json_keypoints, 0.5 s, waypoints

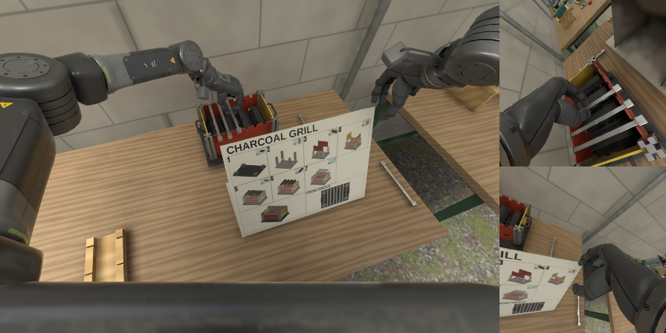R 440 -300 1103, 0 0 -100, 100 -9 0, 40, tips 15 19 124, 24 75 126, 6 74 125, -10 40 66, -22 39 60. L 595 58 945, 5 2 -100, -32 95 0, 4, tips 16 -36 124, 24 -55 125, 6 -55 125, -10 -43 56, -22 -42 51. Base. Head 0 58. Camera 62 -2 1457, 53 0 -85, 0 -100 0
{"right": {"points": [440.9, -300.1, 1222.9, 410.4, -297.5, 1103.0, 470.4, -302.9, 1102.8], "thumb": [15.3, 19.0, 124.2], "index": [23.8, 74.5, 125.6], "middle": [5.9, 74.0, 125.2], "ring": [-9.9, 40.2, 65.8], "little": [-21.5, 39.0, 59.7]}, "left": {"points": [588.6, 55.9, 1064.5, 591.0, 69.8, 944.7, 598.6, 47.2, 944.6], "thumb": [15.5, -36.3, 124.3], "index": [24.0, -55.2, 125.3], "middle": [6.1, -55.1, 125.2], "ring": [-9.9, -43.1, 55.6], "little": [-21.7, -41.6, 50.8]}, "base": [0.0, 0.0, 0.000], "head": [0.001, 1.013]}

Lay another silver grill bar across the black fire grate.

{"right": {"points": [441.0, -300.0, 1222.8, 410.4, -297.6, 1102.9, 470.6, -303.0, 1102.7], "thumb": [15.4, 18.8, 124.2], "index": [23.8, 74.6, 125.6], "middle": [5.9, 74.1, 125.2], "ring": [-9.9, 40.2, 65.1], "little": [-21.3, 38.9, 59.8]}, "left": {"points": [589.7, 55.2, 1053.4, 592.8, 67.2, 933.6, 599.2, 48.3, 933.5], "thumb": [16.2, -44.9, 121.3], "index": [23.0, -51.0, 123.7], "middle": [6.3, -51.2, 123.2], "ring": [-10.1, -43.4, 55.4], "little": [-21.0, -40.8, 51.4]}, "base": [0.0, -0.1, 0.000]}
